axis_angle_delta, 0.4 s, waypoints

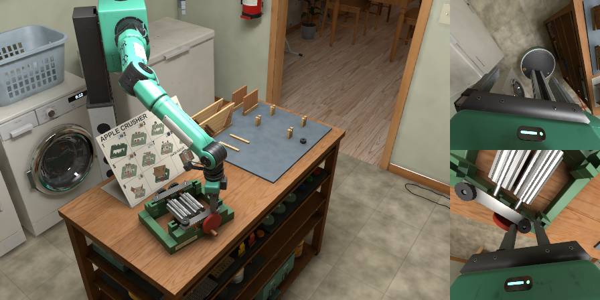R 280 -906 110, 0 0 -100, 33 94 0, 39. L 352 278 429, -1 0 -100, 0 -100 0, 110. Base. Camera 69 -2018 1138, 18 80 -58, 98 -22 0

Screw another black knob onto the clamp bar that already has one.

right position: 0.0 -0.1 0.0; rotation: 0.04 0.01 -1.00 6.8; gripper: 4.4
left position: 0.0 0.0 0.0
base: 0.0 0.0 0.0
